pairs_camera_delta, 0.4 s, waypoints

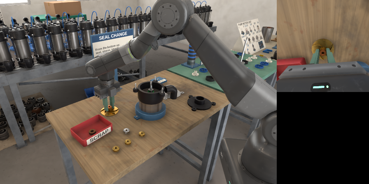R -138 71 925, 1 87 49, 71 -35 61, 24. Camera 534, -1 -87 -49

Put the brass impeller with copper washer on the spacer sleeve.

position x=+27 y=-127 z=-72 rotation rx=-0.3 ry=-10.1 rz=-5.6 grip=-24
